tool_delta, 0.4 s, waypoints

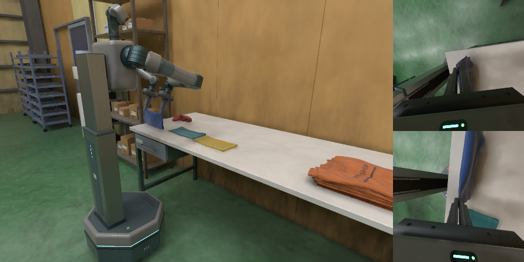R -288 411 1826, -30 91 -29, 66 42 63, 4. L -448 411 1992, -30 91 -28, 66 41 63, 7. Base. Camera 1356, 0 30 96, 100 1 0

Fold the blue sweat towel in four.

R501538515494501500496 L501538516495500500498 B500500500
